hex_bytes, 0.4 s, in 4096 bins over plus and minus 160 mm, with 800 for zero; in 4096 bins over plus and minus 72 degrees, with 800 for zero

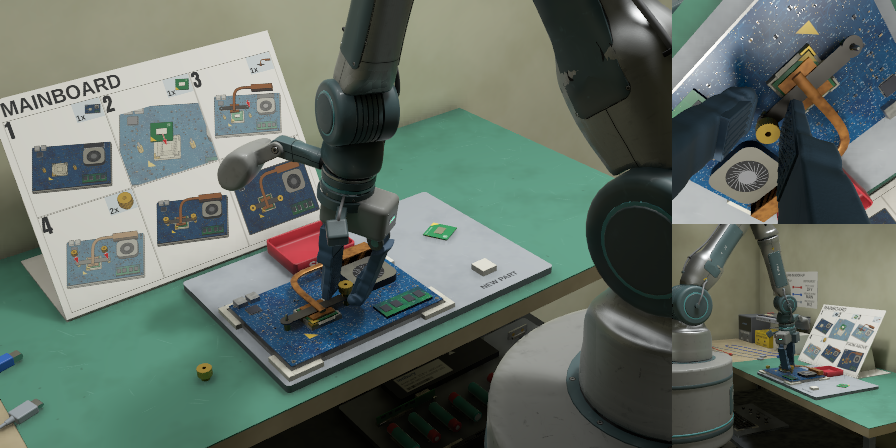R -36 656 999, -15 99 7, -89 -17 42, 22. Camera 710, -3 49 87, 100 5 0

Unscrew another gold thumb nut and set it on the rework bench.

72E86C812800800800C02
